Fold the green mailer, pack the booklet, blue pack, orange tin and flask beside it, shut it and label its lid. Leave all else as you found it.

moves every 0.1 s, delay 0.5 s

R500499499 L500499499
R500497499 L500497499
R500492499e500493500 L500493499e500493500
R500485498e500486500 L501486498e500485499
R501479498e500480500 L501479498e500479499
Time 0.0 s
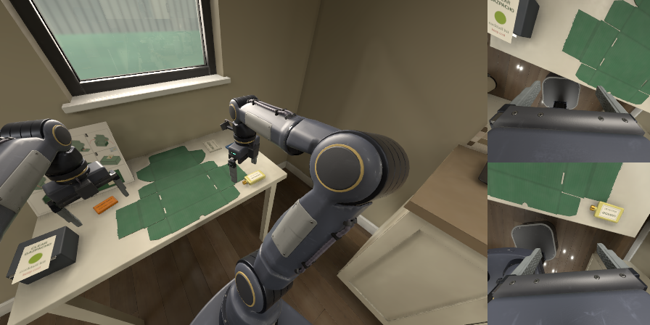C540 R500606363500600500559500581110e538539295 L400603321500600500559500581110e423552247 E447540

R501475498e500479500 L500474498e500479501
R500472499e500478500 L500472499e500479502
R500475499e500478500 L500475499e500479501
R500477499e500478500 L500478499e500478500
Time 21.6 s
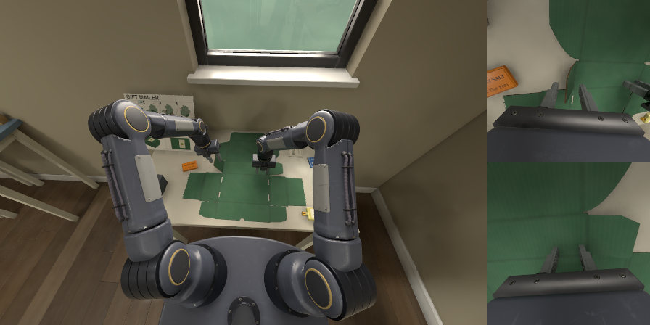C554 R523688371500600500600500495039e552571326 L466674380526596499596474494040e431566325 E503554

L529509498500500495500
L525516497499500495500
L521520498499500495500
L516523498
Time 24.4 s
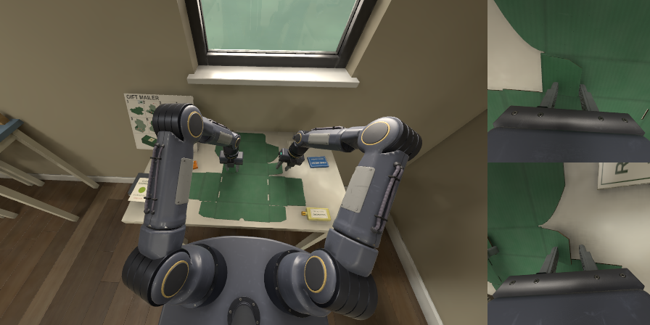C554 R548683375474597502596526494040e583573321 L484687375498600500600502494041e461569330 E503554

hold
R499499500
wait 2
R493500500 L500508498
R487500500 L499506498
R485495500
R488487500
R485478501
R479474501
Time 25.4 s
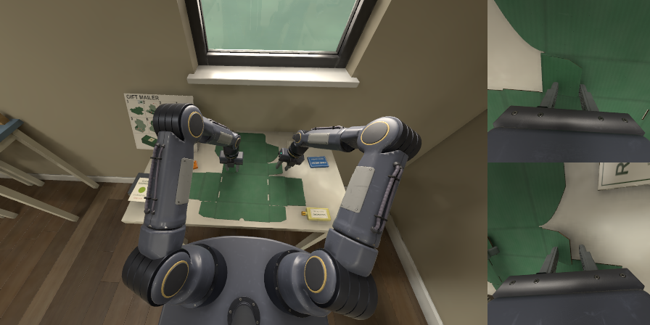C554 R546683376474597502596526494040e583573321 L484687375498600500600502494041e461569330 E503554

R472476501500500501500e490491498
R468482501500500502500
R465487502500500504500
R466493502501500505500
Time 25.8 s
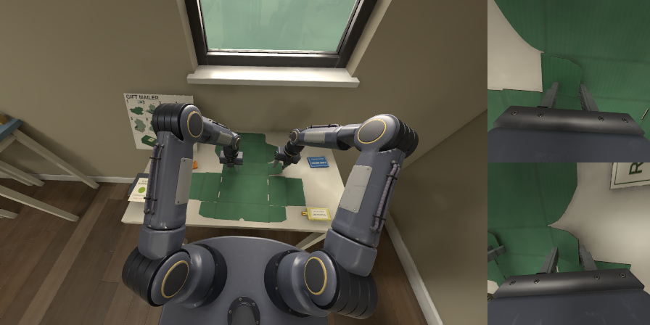C554 R542679376474597502596526494040e579570320 L484687375499600501600501494041e460568329 E503554

R468501502501500505500
R471510501500500504500
R474517501500500505500
R478521501500500505500
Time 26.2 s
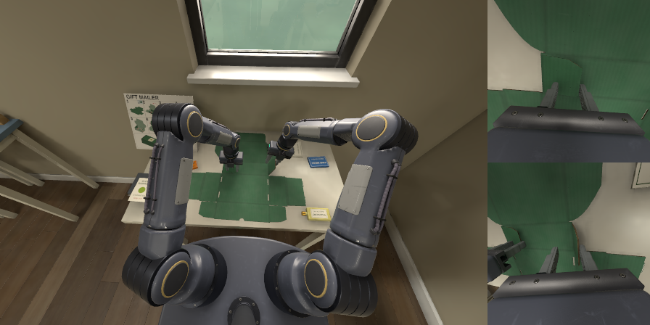C554 R530671376472596502596528494040e575567320 L484687375499600501600501494041e461568329 E503554

R485523501
R489523500
R494518499
R498509499 L499503498
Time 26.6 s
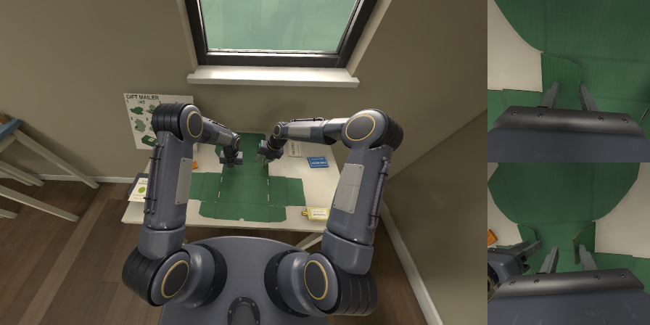C554 R518674377466594502594534494040e571571324 L484687375499600501600501494041e461568329 E503554

R504490499501500499500 L499491498
R511473498500500496500 L497474498
R525458494500500490500 L491451497500500496500
R538453486499500484500 L483440493500500493500
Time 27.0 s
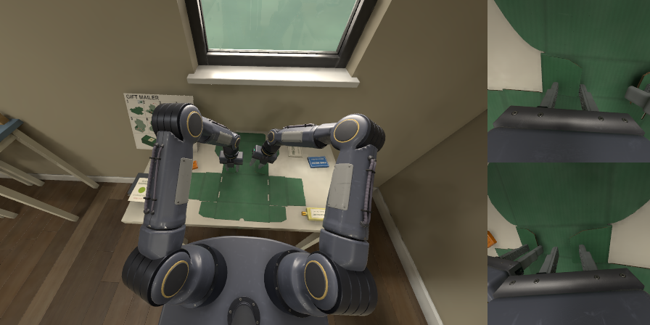C554 R513683377463593502593537494040e569577328 L484687375499600501600501494041e461568329 E503554

R545463470499500484500 L469452479500500492500
R543480453499500487500 L460474462499501494500
R533498439499500492500 L460495447499500496500
R521508433499500496500 L466507440
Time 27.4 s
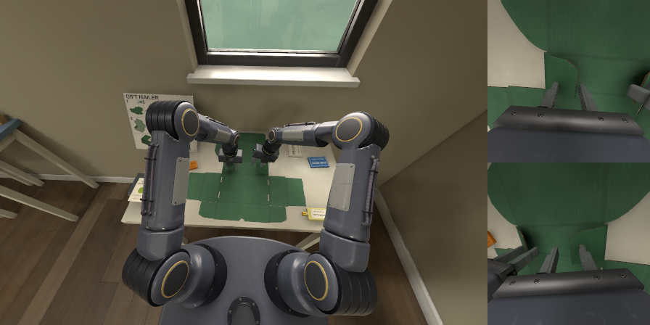C554 R518674376469595502595531494040e569569323 L483677373501600500600499494040e457562324 E503554

R515514429499500497500e507482475 L471514436
R513515429 L474516436500500501500
R512515430500500498500 L476517437
R512516435499500498500 L477518442499500501500
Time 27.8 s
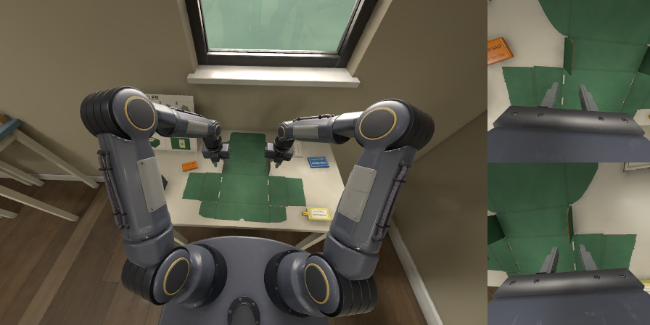C554 R534665360487599501599513494040e571553309 L469664360510600500599490494040e440549311 E503554

R509521450 L482523456499500501500
R507527469499500499500 L488528474
R505530486 L494530489
R503528494 L496527496
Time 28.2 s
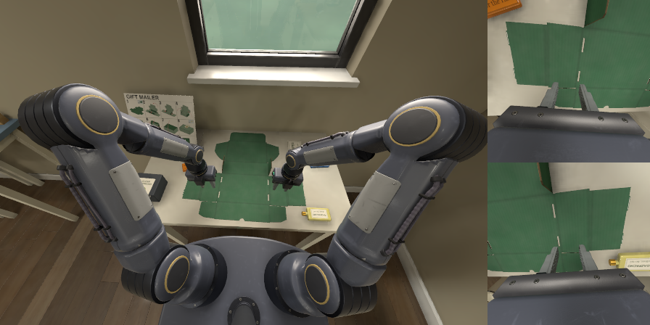C554 R540671332490599501599510494040e572546299 L458671335510600500599490494040e434544302 E503554

R502522498 L498521498
R501515499 L499514499
L500507499
R500502499
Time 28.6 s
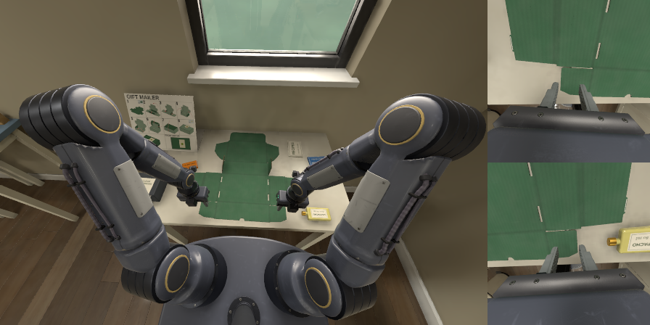C554 R544681317491600500599509494040e566547303 L452681322509600500599491494040e435547307 E503554

hold
hold
hold
hold
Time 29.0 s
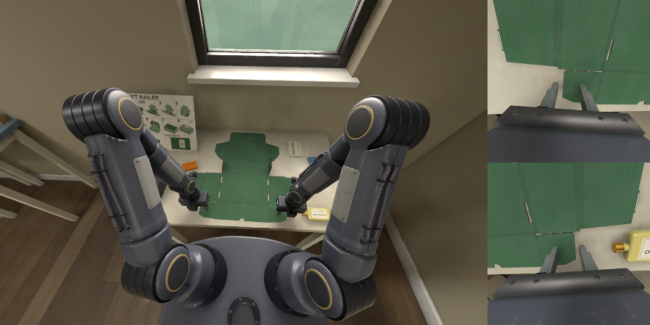C554 R544688317491600500599509494040e561552310 L452688322509600499599491494040e437552314 E503554

R494500500 L505501498
R489500500 L509500497
R489499499 L510500497
R494497499 L506498498
R495492500501499501500 L505492499
R494486500 L505486499
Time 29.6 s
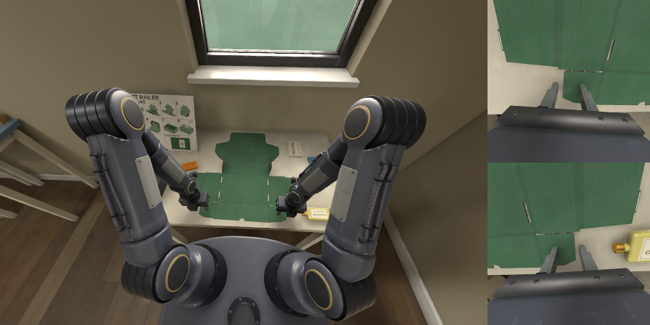C554 R544688317492600500599508494040e560552311 L452688322509600500599491494041e438552314 E503554

R492481500 L508480498
R491479500 L509479498
R496486500 L504486499
R503496500 L499494500500500499500
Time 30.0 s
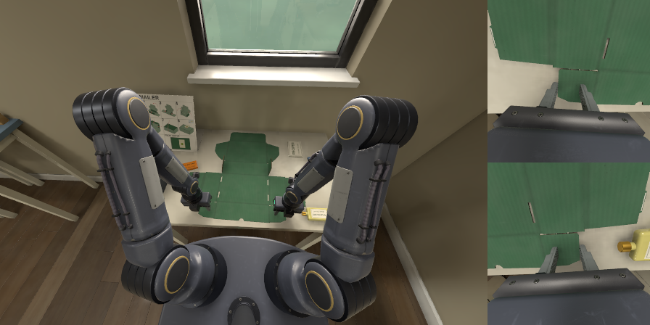C554 R542687317493600500600507494042e558551309 L454687321508600499600492494042e440551313 E503554

R508506500501500506500 L506490500500500500500
R508510499501500511500 L521483498500500502500
R508512498501500513500 L543492496501500504500
R507511499501500512500 L557508495501500506500
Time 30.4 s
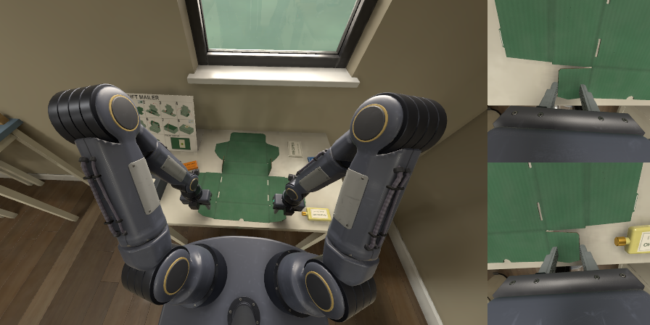C554 R540680317493600500600507494041e562546303 L455680321508600500600492494042e439545306 E503554

R504507500 L549524496500500505500
R501503500500500503500 L532530497500500503500
R498499499 L512527498
L503520499
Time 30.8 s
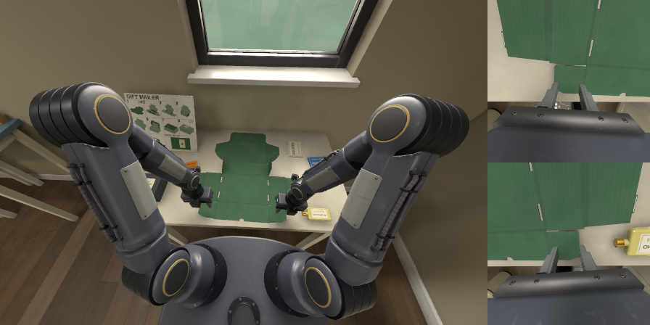C554 R543682317483598501598517495040e576551305 L461676321506600500600494494040e447542303 E503554

L499510499
L499505500
hold
hold
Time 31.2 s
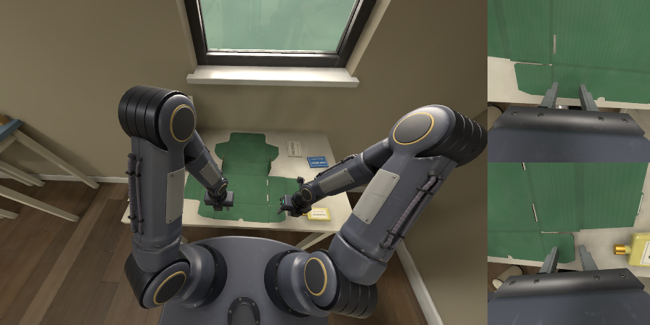C554 R543685317474597501596526495040e583555305 L477685320500600500600500494040e470550311 E503554

R498503500
R497506500
R494505500
R492501499
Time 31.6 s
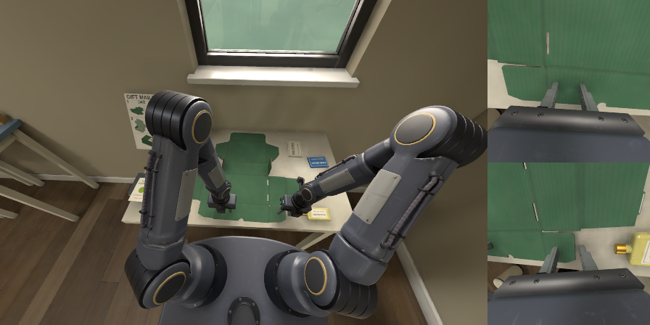C554 R544685317474597501596526495040e583555305 L478688320500600500600500494040e471552312 E503554

R492500499
R494499499
R495494500
R495489500
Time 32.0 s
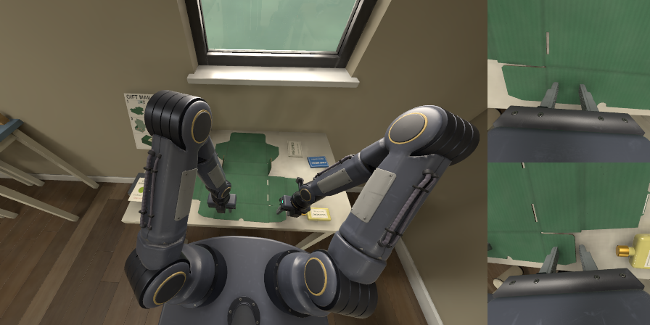C554 R543686317474597501597526495040e581556307 L478688320500600500600500494040e471552312 E503554

R493485500
R490483500
R484477500
R477474501
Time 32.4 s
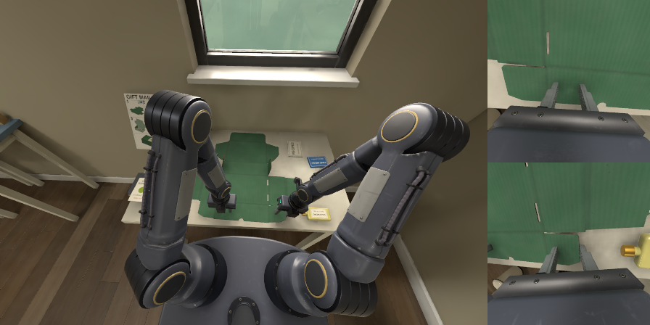C554 R541686317475597501597525494041e579555308 L478688320500600500600500494040e471552312 E503554

R470476502501500502500
R467482502501500503500
R465487502500500504500
R465493502500500505500
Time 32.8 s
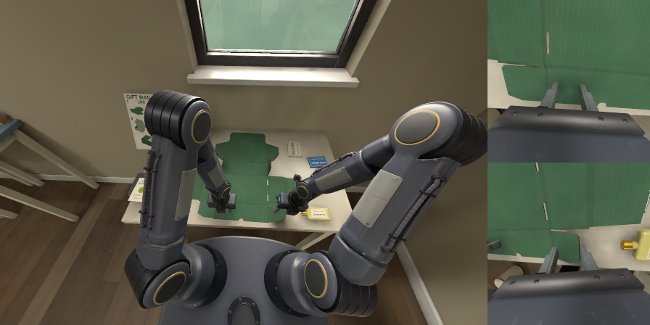C554 R538679317475597501597525494041e579550301 L478688320500600500600500494040e470552312 E503554

R468501501500500505500
R470509501501500505500
R475516501501500505500
R478521501501500505500
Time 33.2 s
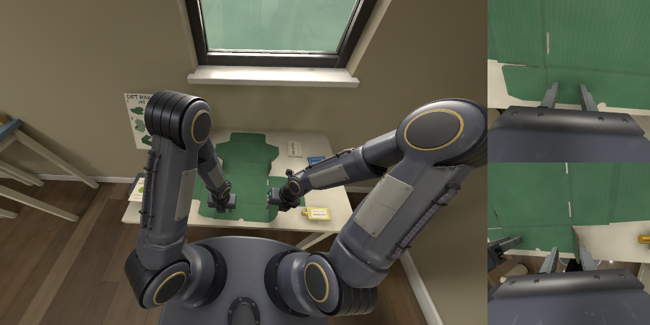C554 R524671318472596501596529494040e575546298 L478688320500600500600500494040e471552312 E503554

R485523500500500504500
R489522500
R494518499
R497510499
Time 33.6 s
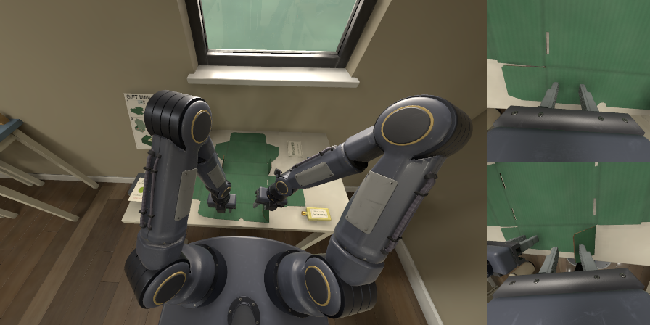C554 R514674319466594502594534495040e568549306 L478688320500600500600500494040e471552312 E503554

R501495499
R504484499
R511473499500500498500
R517468499500500496500 L499504500
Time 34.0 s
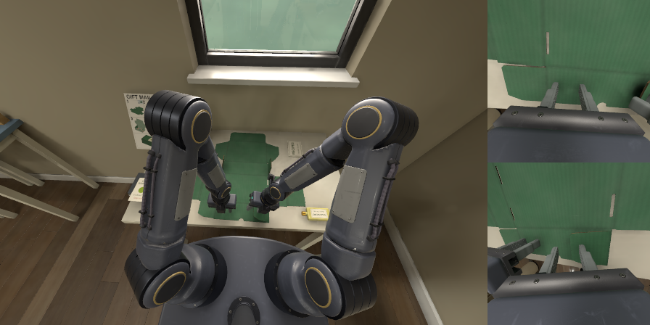C554 R509683319463593502593537495040e561556315 L478688320500600500600500494040e471552312 E503554

R522467498500500495500e530479464 L499498500
R523470500500497494540e529484466 L497489500
R513477512502483489540e508491484 L494477500500500499500
R498483526504466483540e484499506 L489470499500500498500
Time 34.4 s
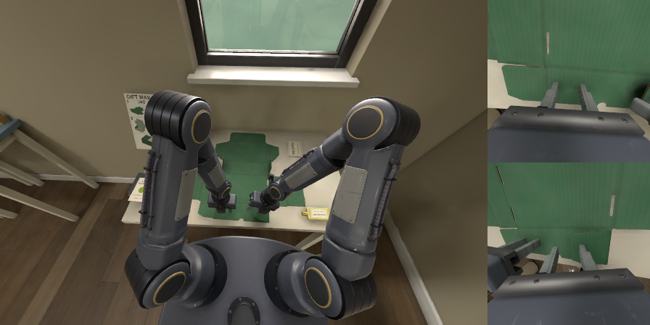C554 R511678319464593502593536495040e565552310 L478688320500600500600500494040e471552312 E503554

R486491536506454480540e471509525 L477476500500500494500
R482498540506449481540 L467486501500500491500
R477509540505446487540 L462492502499500489500
R474520537503447494536 L463496502499500489500
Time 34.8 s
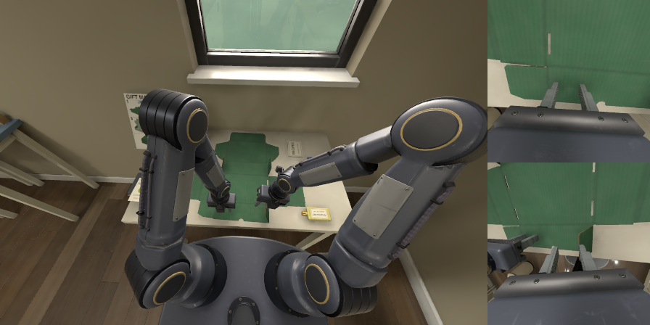C554 R519666320473596501596527503040e573545297 L477683320501600500600499494040e466548309 E503554

R471528536502446498500 L464499502499500490500
R472530534501449500500 L468502501500500491500
R479532525501461500500 L477507501500500494500
R487532515501476501500 L485512500500499496500
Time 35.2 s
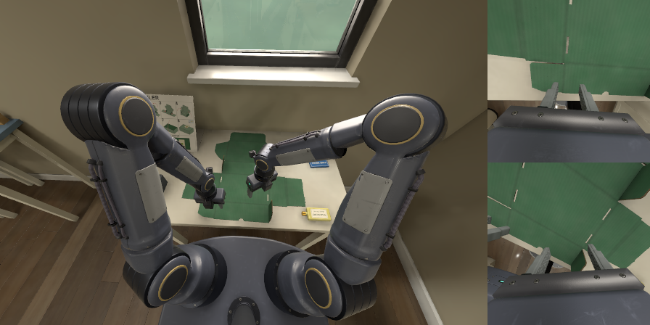C554 R511666338499600499567502574087e563551309 L464676321514599499599486494040e442543304 E503554

R495528505501489501500 L493516499499500498500
R500524501 L497517499
R501520499 L500516499500500500500
R500516499 L501514499
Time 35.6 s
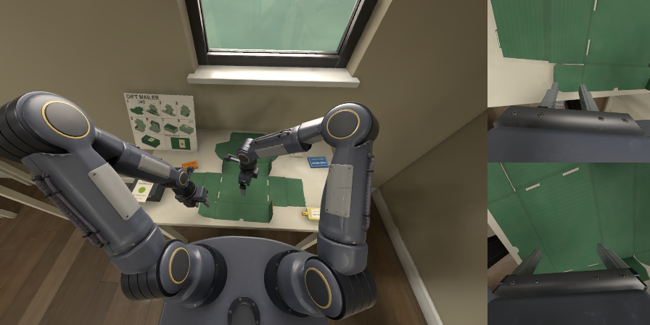C554 R502677349501600499515501599110e556568324 L453677322524597499597476494040e419548299 E503554

R500509499 L501509499
L500504499
hold
hold
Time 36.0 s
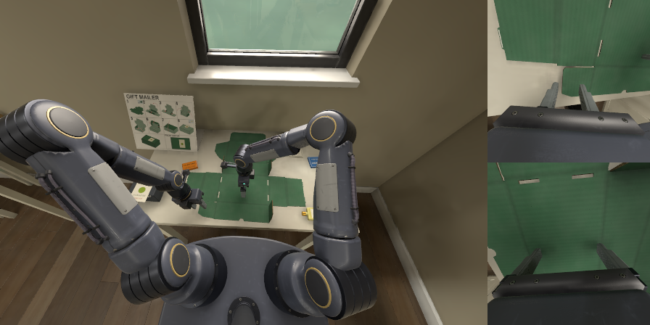C554 R500687351500600500505500600110e552575328 L451684322526597498596474494040e416553305 E503554

hold
hold
L500499500
hold
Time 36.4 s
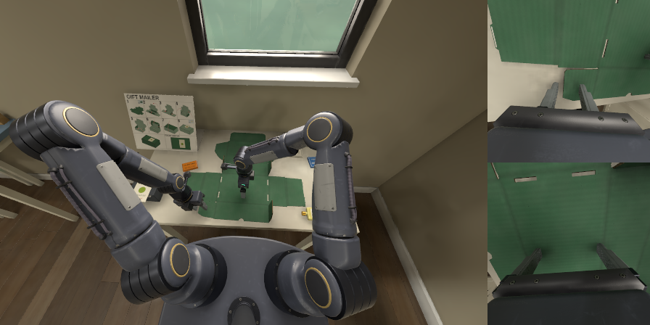C554 R500688352500600500505500600110e552575329 L451686322526597499596474494040e415556308 E503554

hold
L500499500
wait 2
L502501500
L504502500500501500500
L507501500
L509499499
L507495498
L505490498
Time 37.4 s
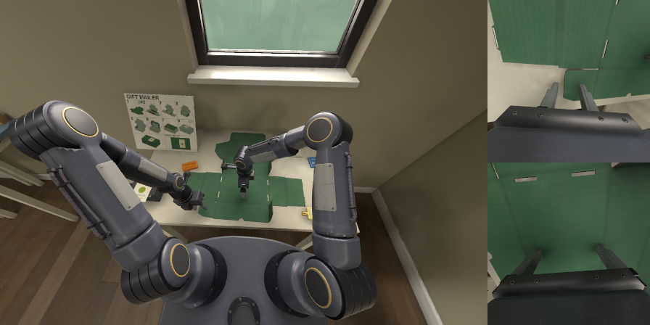C554 R500688352500600500505500600110e552575329 L451686322526597499596474494040e416556308 E503554

L505485499
L508482499
L514478498
L522475498
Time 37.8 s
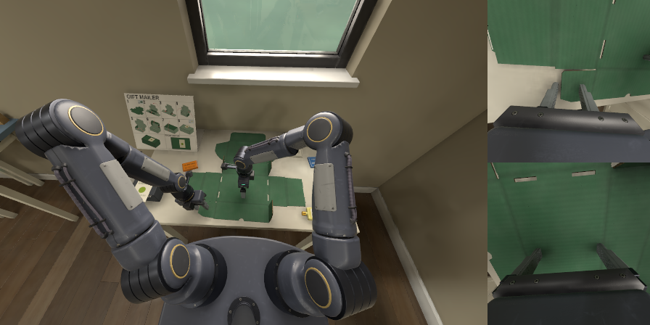C554 R500688352500600500505500600110e552575329 L454686322526597498596474494040e418555309 E503554

L529477497500500498500
L534481497500500497500
L535487496500500496500
L534493497500500495500
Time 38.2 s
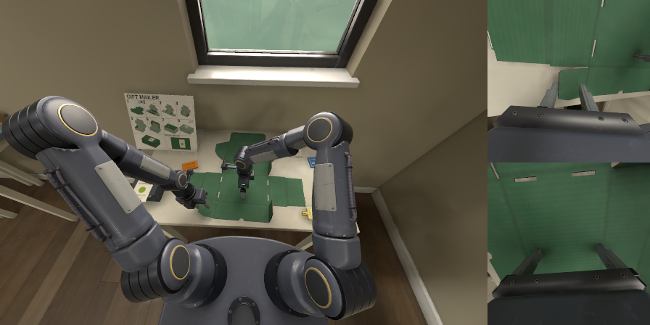C554 R500688352500600500505500600110e552575329 L456680322526597498596474494041e420549303 E503554

L531502497499500495500
L530509497499500495500
L526516497500501495500
L521521498500500495500
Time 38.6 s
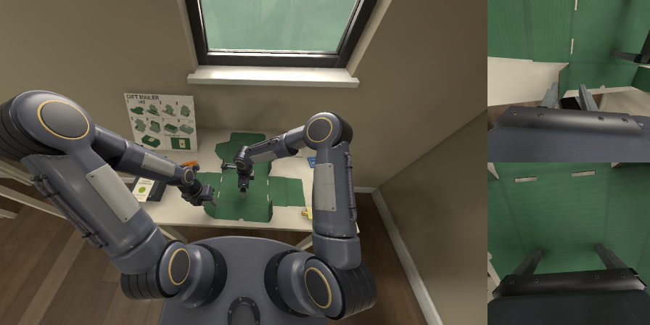C554 R500688352500600500505500600110e552575329 L467671321528596498596472494041e426545300 E503554

L515523499
L510522499500500498500
L506518499
L502510499
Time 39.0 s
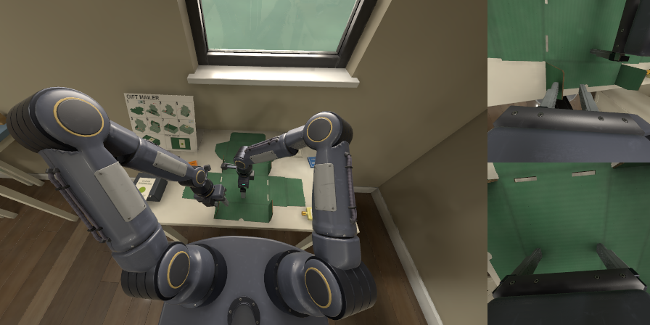C554 R500688352500600500505500600110e552575329 L480673320534594498594466494040e430548308 E503554

L498496499
L494484500
L487475500500500502500
L481474501500500504500
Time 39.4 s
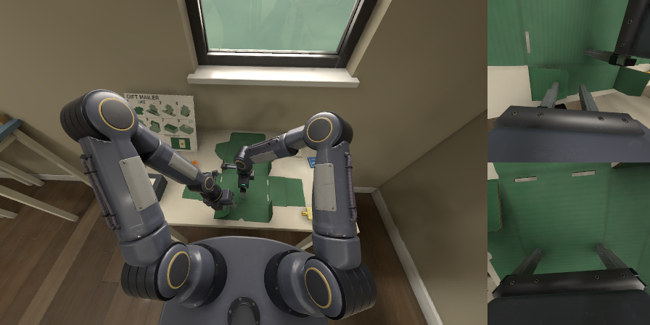C554 R500688351500600500505500600110e552575329 L485683320538593497592462494040e433557318 E503554

L476478501501500505500
L475486501501500506500
L476498497502500511500e516486486
L479507493504500518500e543487496
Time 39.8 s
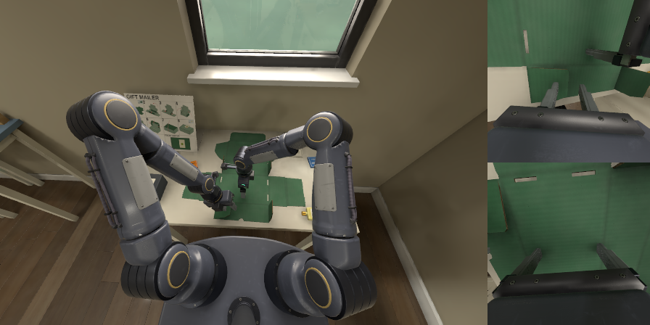C554 R500688351500600500505500600110e552575329 L484679320537593498592462494040e430552313 E503554

L482512490505500521500e564488499
L483511491505499521500e575492497
L488507494504499514500
hold
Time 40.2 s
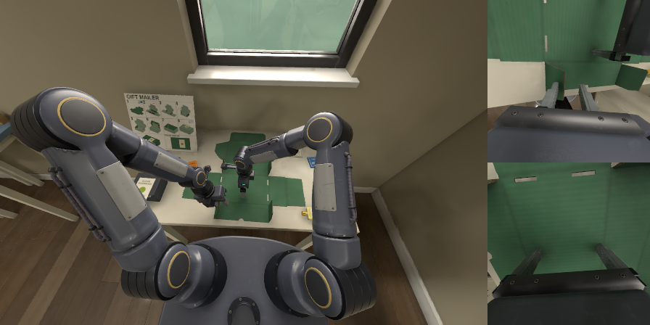C554 R500688352500600500505500600110e552575329 L474672321530595499595470494040e430545302 E503554

hold
L499500500
L500500500500500500460
hold
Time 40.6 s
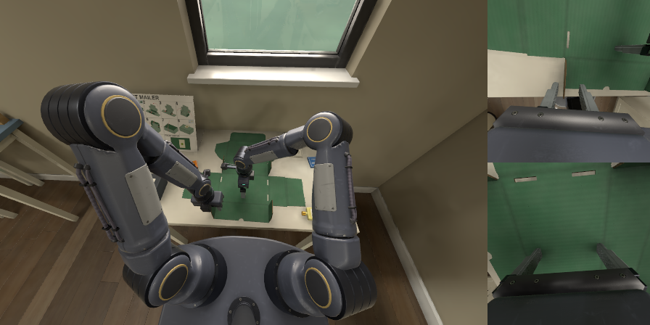C554 R499688352500600500505500600110e551575329 L466676317502600505600499493040e455541302 E503554

hold
hold
hold
hold
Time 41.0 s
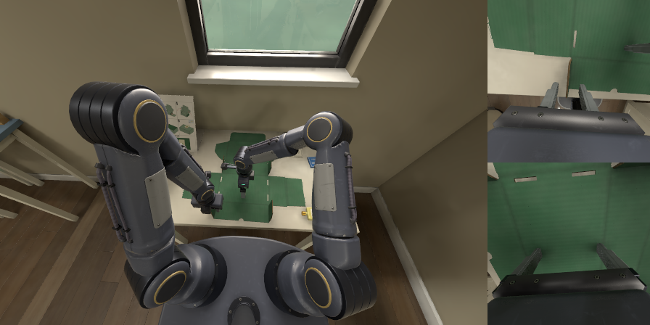C554 R500688352500600500505500600110e552575329 L466676317501600506600500494040e456541301 E503554

hold
hold
L499499499499500501500
L499497501495500501500
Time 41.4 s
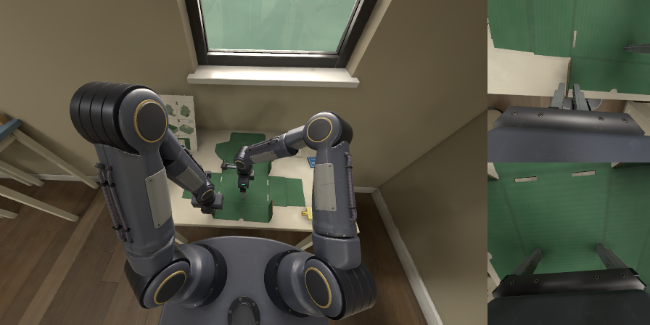C554 R500688352500600500505500600110e552575329 L466676317501600506600499494003e456541301 E503554

L499495504489500502500
L499492508481500502500
L499490512474500503500
L500490516469500503500
L502490519466500503500
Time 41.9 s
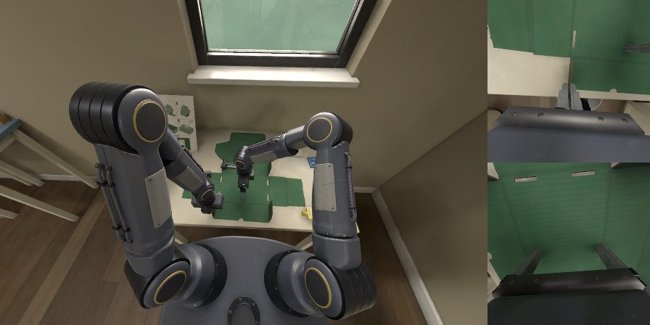C554 R500688352500600500505500600110e552575329 L466676317501600504600500493002e454541302 E503554

L503493522467500502500
L503496524472499502500
L503501527484499501500
L504506529
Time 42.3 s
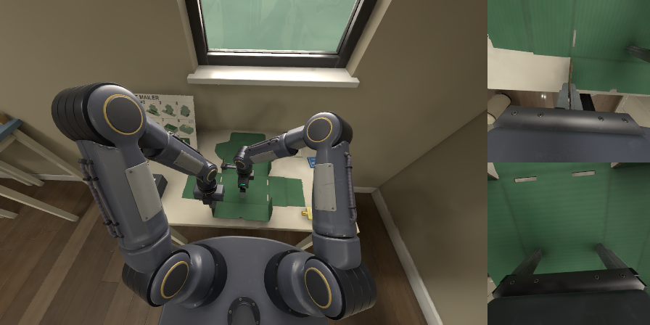C554 R499688352500600500506500600110e552575329 L466672322498595469600500493002e442548311 E503554

L504510529
L504514526
L503515522
L503516517
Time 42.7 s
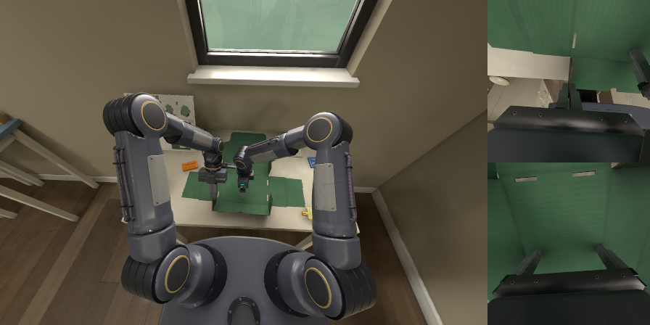C554 R500688352500600500506500600109e552575329 L467670329496576435600500493002e445565327 E503554

L502515513504499500500
L502513509
hold
hold
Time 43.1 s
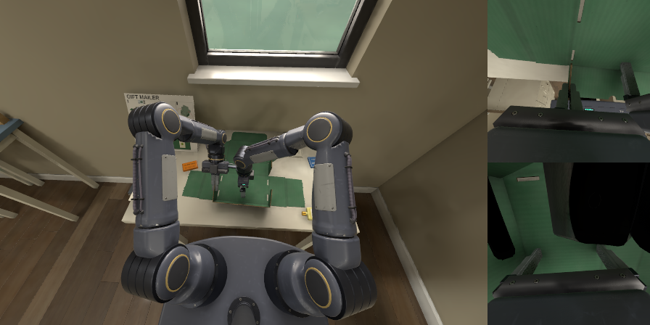C554 R500688352500600500506500600109e552575329 L468672340495573432600499493003e447573332 E503554

hold
R501493497
R500478498e508490494
R499459499
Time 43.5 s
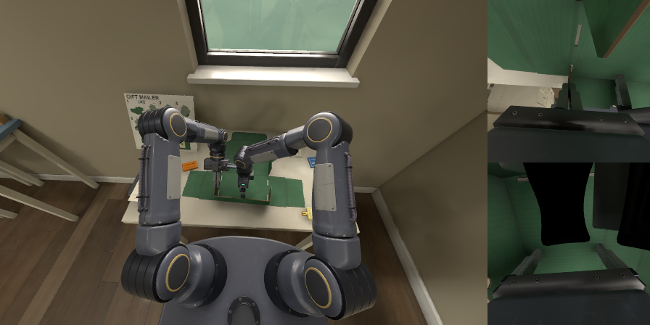C554 R499688352500600500506500600109e552575329 L468676344495574433600500493003e448576334 E503554

R500449498
R500448495
R499453490
R497468479
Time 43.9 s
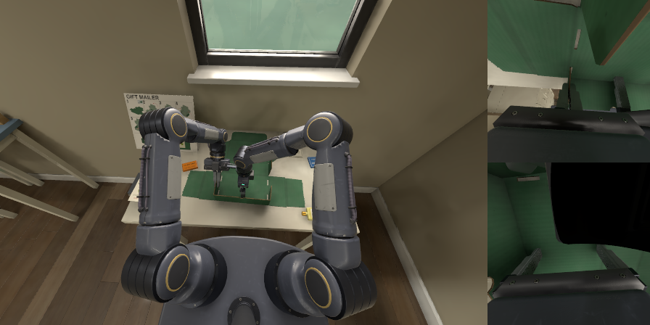C554 R499684351500600500506500600110e553573327 L468676344496574433600500493002e448576334 E503554

R496485469
R497506471
R497522480
R499537492
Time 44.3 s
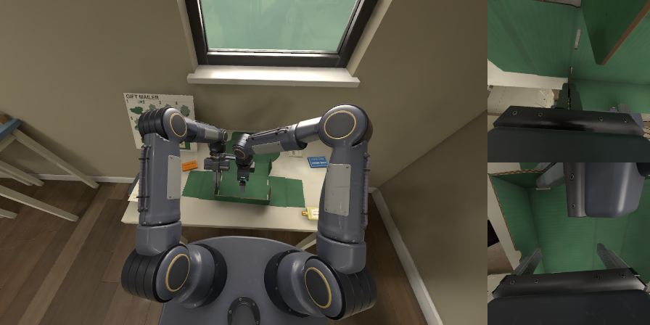C554 R499666350500600500506500600110e558562320 L468676344496574433600500493002e448576334 E503554

R500544502e488524521
R501543507e489527521
R501540508e490527519
R501531506
